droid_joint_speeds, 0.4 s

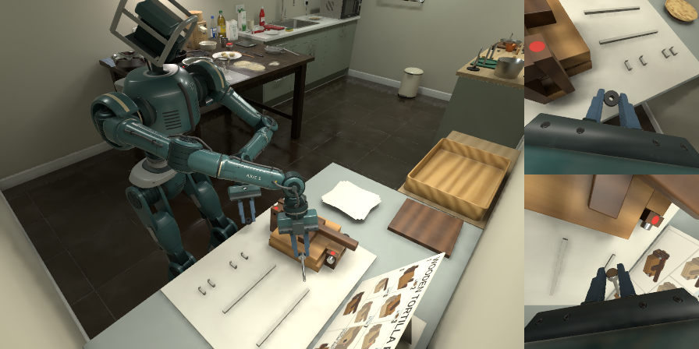R joints 91 5 -116 35 91 -66 95, 694 -167 120, 31 -21 -93, 85 50 17, 21. L joints 52 18 -80 103 -154 58 43, 457 -91 65, 49 -51 -71, -71 -70 1, 26. Torso joints 468. Base. Camera 899 -729 824, -42 69 -59, 85 52 1

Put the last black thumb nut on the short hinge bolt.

[0.00, 0.00, 0.00, 0.00, 0.00, 0.00, 0.00, 0.85, 0.00, 0.00, 0.00, 0.00, 0.00, 0.00, 0.00, 1.00, 0.000, -0.004, -0.027, 0.172]
